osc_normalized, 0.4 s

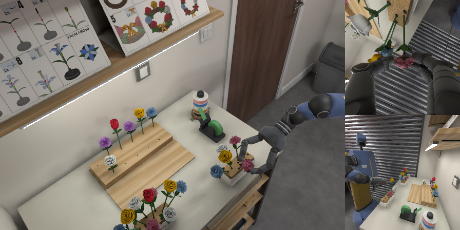R 624 -161 186, -4 85 -53, -88 -28 -38, 44, tips 0 -33 176, 15 34 178, -15 33 178. Base. Camera 176 380 1156, 62 -31 -72, -50 -86 -6

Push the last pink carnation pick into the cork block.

[0.029, -0.007, -0.051, -0.001, 0.011, -0.007, 0.62, 0.000, 0.000, 0.000, 0.000, 0.000, 0.000, 0.000, 0.000, 0.000, 0.000, 0.000, 0.000]
